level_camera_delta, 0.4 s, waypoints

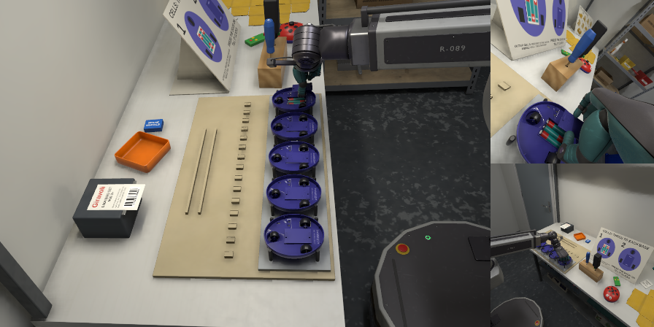R 85 710 1017, 0 100 0, 8 0 100, 10, tips 17 25 104, 17 69 105, 7 33 73, -8 29 67, -17 31 59. Base. Camera 778, -7 69 72, 100 10 0

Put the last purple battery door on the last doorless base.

R484520484494500500490t500502499i501496498m500500500r500500500l501500501 B500500500
